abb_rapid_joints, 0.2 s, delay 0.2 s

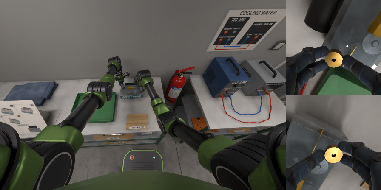R joints -22 30 70 8 -66 166, 650 24 960, -7 -5 -100, -81 -58 8, 20, tips 0 -20 145, 12 16 146, -12 17 146. L joints -1 54 28 15 -113 28, 697 191 961, 8 4 -100, -90 -42 -9, 19, tips 0 21 144, 12 -15 146, -12 -15 145. Torso joints 727. Base. Head 0 57. Camera 107 1 1720, 54 0 -84, 0 -100 0
T_ROB_R: MoveAbsJ [-22.2,30.3,70.3,8.4,-66.1,165.7], vmax, fine, tool0;
T_ROB_R: g_MoveTo 19.8;
T_ROB_R: Set_thumb [0.0,-20.5,145.0];
T_ROB_R: Set_index [11.5,16.0,146.1];
T_ROB_R: Set_middle [-11.5,16.8,146.2];
T_ROB_L: MoveAbsJ [-0.9,54.0,27.6,15.4,-112.9,27.8], vmax, fine, tool0;
T_ROB_L: g_MoveTo 19.2;
T_ROB_L: Set_thumb [0.0,21.2,143.9];
T_ROB_L: Set_index [11.5,-15.3,145.8];
T_ROB_L: Set_middle [-11.5,-14.9,145.5];
Set_torso [727.3];
Set_base [0.0,0.0,0.0];
Set_head [0.0,57.1];

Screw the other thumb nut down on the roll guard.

T_ROB_R: MoveAbsJ [-20.3,32.1,67.7,22.9,-72.8,138.2], vmax, fine, tool0;
T_ROB_R: g_MoveTo 27.1;
T_ROB_R: Set_thumb [0.0,-23.9,145.1];
T_ROB_R: Set_index [11.5,19.5,146.1];
T_ROB_R: Set_middle [-11.5,20.3,146.2];
T_ROB_L: MoveAbsJ [0.7,48.4,38.6,27.3,-109.4,53.4], vmax, fine, tool0;
T_ROB_L: g_MoveTo 23.0;
T_ROB_L: Set_thumb [0.0,22.6,143.8];
T_ROB_L: Set_index [11.5,-17.3,145.8];
T_ROB_L: Set_middle [-11.5,-15.9,145.2];
Set_base [0.0,-0.1,0.0];
Set_head [-0.1,57.0];
